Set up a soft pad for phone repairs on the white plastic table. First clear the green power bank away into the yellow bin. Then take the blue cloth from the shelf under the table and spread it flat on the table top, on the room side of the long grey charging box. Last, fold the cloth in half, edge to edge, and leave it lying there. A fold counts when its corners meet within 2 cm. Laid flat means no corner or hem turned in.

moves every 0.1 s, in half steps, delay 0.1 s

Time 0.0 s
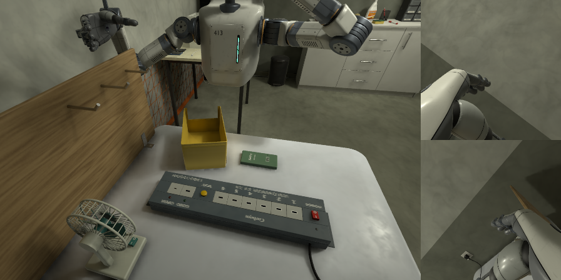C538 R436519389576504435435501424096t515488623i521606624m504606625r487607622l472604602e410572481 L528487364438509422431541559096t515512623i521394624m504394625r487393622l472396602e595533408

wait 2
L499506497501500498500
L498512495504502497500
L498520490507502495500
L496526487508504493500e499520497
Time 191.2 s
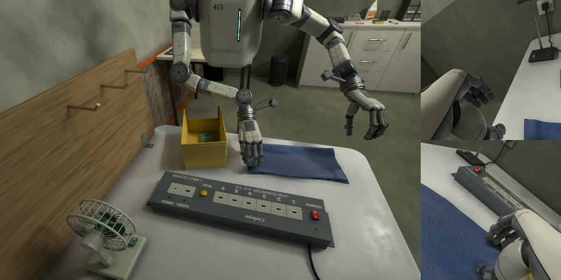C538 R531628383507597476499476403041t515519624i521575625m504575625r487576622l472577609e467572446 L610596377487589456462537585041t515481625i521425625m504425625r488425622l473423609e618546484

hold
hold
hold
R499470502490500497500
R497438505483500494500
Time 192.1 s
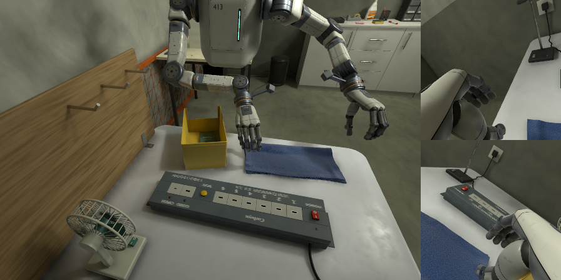C538 R530611385512594467494468406043t514517625i521575625m504575625r487576622l472577609e461571446 L610596377487589456462537585041t515481625i521425625m504425625r488425622l473423609e618546484

R501438521505508491500
hold
hold
hold
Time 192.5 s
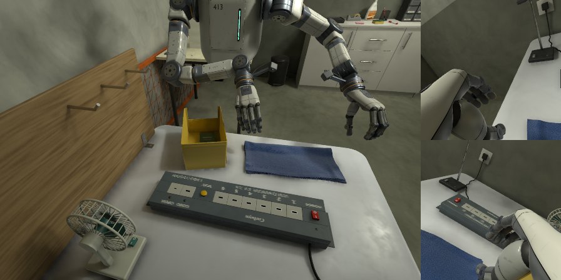C538 R531598390517593469486471405042t515518624i521575625m504575625r487576622l472577609e461570445 L610596377487589456462537585041t515481625i521425625m504425625r488425622l473423609e618546484

hold
hold
hold
hold
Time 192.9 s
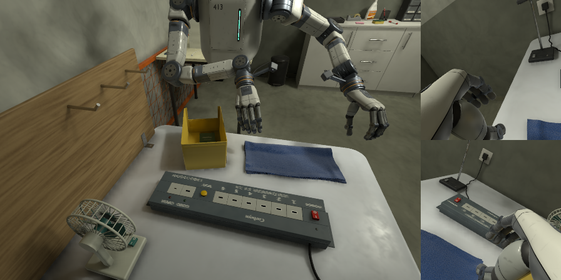C538 R531598390517594469486471405042t515518624i521575625m504575625r487576622l472577609e461570445 L610596377487589456462536585041t515481625i521425625m504425625r488425622l473423609e618546484

hold
hold
hold
hold
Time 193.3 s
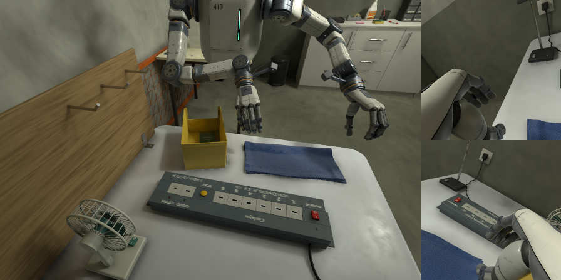C538 R531598390517594469486471405042t515518624i521575625m504575625r487576622l472577609e461570445 L610596377487589456462537585041t515481625i521425625m504425625r488425622l473423609e618546484

done
